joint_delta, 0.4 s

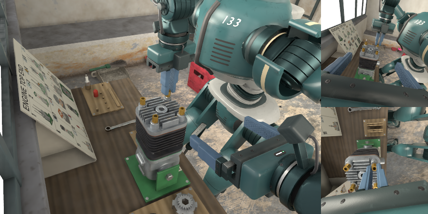R joints 121 4 -96 107 119 -77 -1, 289 70 1008, 0 2 -100, -98 -17 0, 12. L joints 133 104 -123 111 -22 84 -76, 311 305 1073, 1 -97 -26, -100 -1 0, 110. Torso joints 339. Base. Camera 563 511 1366, -39 -67 -63, -89 45 6

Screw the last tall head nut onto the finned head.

R569489440501565562926496 L500500501500500500501500 B500500500
